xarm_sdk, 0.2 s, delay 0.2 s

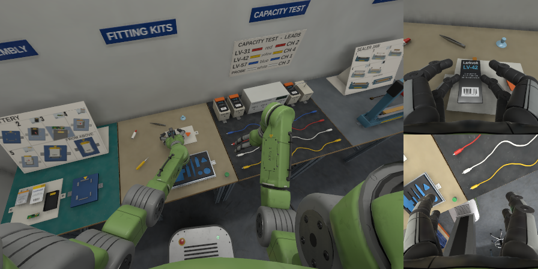R 430 -268 206, 9 2 -100, -25 -97 -4, 126, tips 18 -74 147, 18 74 147, -18 74 147, -18 -74 147. L 655 105 36, 81 21 -54, 25 -97 0, 64, tips 18 40 141, 18 -40 141, -18 -29 148, -18 29 148. Base. Camera 102 -8 875, 54 -6 -84, -10 -99 0
right.set_servo_cartesian([430.3, -267.7, 206.1, -177.7, -4.5, -14.6])
right.set_gripper_position(850)
right.move_thumb(18.4, -73.8, 146.7)
right.move_index(18.4, 73.6, 146.7)
right.move_middle(-18.4, 73.6, 146.7)
right.move_ring(-18.4, -73.6, 146.7)
left.set_servo_cartesian([655.1, 105.4, 35.5, 179.9, -57.0, 14.4])
left.set_gripper_position(431)
left.move_thumb(18.4, 39.8, 141.1)
left.move_index(18.4, -40.1, 140.9)
left.move_middle(-18.4, -28.8, 148.1)
left.move_ring(-18.4, 28.7, 148.1)
base.move(0.0, 0.0, 0.0)

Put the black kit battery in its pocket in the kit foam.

right.set_servo_cartesian([430.4, -267.6, 206.1, -177.7, -4.6, -14.6])
left.set_servo_cartesian([653.2, 105.4, 47.6, 179.9, -57.0, 14.4])
left.set_gripper_position(432)
left.move_thumb(18.4, 40.3, 141.6)
left.move_index(18.4, -40.2, 141.0)
left.move_middle(-18.4, -11.7, 144.1)
left.move_ring(-18.4, 11.6, 144.1)
